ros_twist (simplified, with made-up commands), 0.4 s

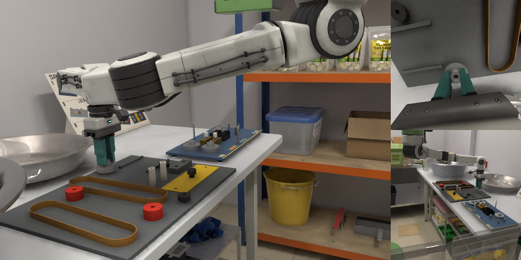R 892 37 47, 0 0 -100, -1 100 0, 23. Base. Camera 206 779 348, 46 -86 -23, -88 -47 -4

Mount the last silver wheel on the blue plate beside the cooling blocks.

twist: {linear: {x: -0.069, y: -0.167, z: 0.072}, angular: {x: 0.00, y: 0.00, z: 0.00}}
gripper: {position: 0.013}
cmd_vel: {linear: {x: 0.000, y: 0.000}, angular: {z: 0.000}}
